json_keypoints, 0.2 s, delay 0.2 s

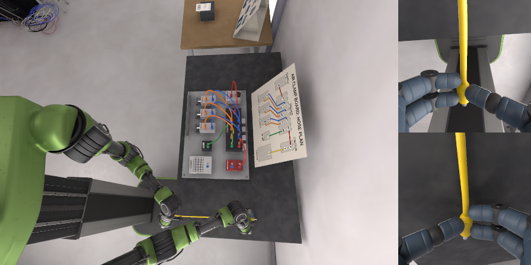R 676 -21 837, 35 14 -93, -8 99 12, 4, tips 0 -9 127, 12 12 131, -12 12 132. L 218 -24 858, -30 7 -95, -17 -99 -2, 4, tips 0 9 127, 12 -12 131, -12 -13 132. Base. Camera 530 49 2014, -12 33 -94, 99 5 -11
{"right": {"points": [633.3, -37.1, 948.0, 676.7, -32.7, 835.6, 674.8, -8.9, 838.3], "thumb": [0.0, -8.9, 127.4], "index": [11.5, 12.0, 130.8], "middle": [-11.5, 12.5, 131.7]}, "left": {"points": [253.9, -32.1, 972.0, 215.9, -35.4, 857.5, 219.9, -11.6, 858.1], "thumb": [0.0, 9.0, 127.4], "index": [11.5, -11.9, 130.6], "middle": [-11.5, -12.5, 131.9]}, "base": [0.0, 0.0, 0.000]}

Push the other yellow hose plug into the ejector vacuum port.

{"right": {"points": [611.8, -55.7, 972.7, 667.4, -20.0, 872.0, 669.4, -2.4, 881.3], "thumb": [0.0, -1.8, 123.4], "index": [11.5, 4.0, 126.7], "middle": [-11.5, 4.5, 126.6]}, "left": {"points": [239.8, -6.7, 994.6, 220.7, -26.4, 877.4, 226.6, -7.4, 874.9], "thumb": [0.0, 1.9, 123.3], "index": [11.5, -4.8, 126.6], "middle": [-11.5, -3.5, 126.8]}, "base": [-0.1, 0.2, 0.000]}
